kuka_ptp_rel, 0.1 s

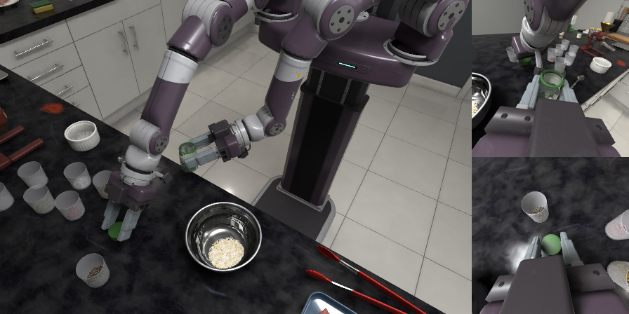R joints 0 89 -1 48 2 3 -3, 741 -191 54, 66 0 -76, 1 -100 1, 41. L joints -37 52 55 60 0 -63 -3, 521 -159 122, 77 -58 -25, -61 -79 -6, 42. Torso joints 905. Camera 892 207 670, -58 -36 -73, -55 83 3

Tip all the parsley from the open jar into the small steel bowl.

R: PTP_REL {A1 0.16, A2 -2.50, A3 0.74, A4 1.95, A5 -3.09, A6 -0.27, A7 3.40}
R: GRIP(30.2)
L: PTP_REL {A1 2.61, A2 -1.26, A3 0.40, A4 0.97, A5 -0.36, A6 -0.23, A7 -3.53}
L: GRIP(32.1)
